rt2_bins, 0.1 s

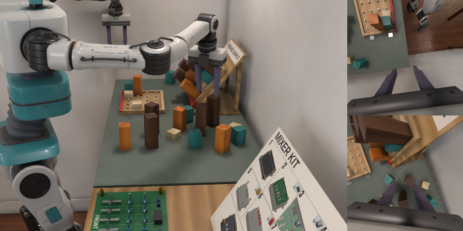R 616 -184 150, 13 12 -98, 64 -77 -1, 57. L 463 427 167, 0 0 -100, -93 36 0, 58. Camera -79 -1379 675, 38 82 -42, 91 -42 1

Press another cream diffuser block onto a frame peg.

0 140 113 125 129 126 120 140 128 128 128 128 128 128 140
